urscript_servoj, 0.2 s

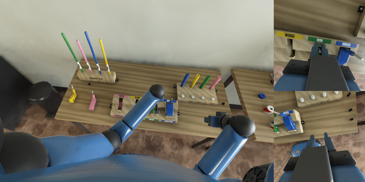R joints 33 -13 133 13 -100 -29, 378 -349 188, 41 1 -91, 1 -100 0, 34. L joints -36 16 83 -10 -85 35, 519 -54 91, 30 -1 -95, -2 -100 1, 14. Torso joints 641. Base. Camera 98 8 872, 52 6 -85, 11 -99 0
servoj([0.5781, -0.2274, 2.3288, 0.2326, -1.7420, -0.5010]) # right
rq_move(162) # right
servoj([-0.6255, 0.2862, 1.4519, -0.1719, -1.4795, 0.6043]) # left
rq_move(217) # left
set_torso([0.641])
set_base([0.000, 0.000, 0.0000])

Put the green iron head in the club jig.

servoj([-0.6274, 0.2873, 1.4470, -0.1735, -1.4763, 0.6056]) # left
rq_move(163) # left
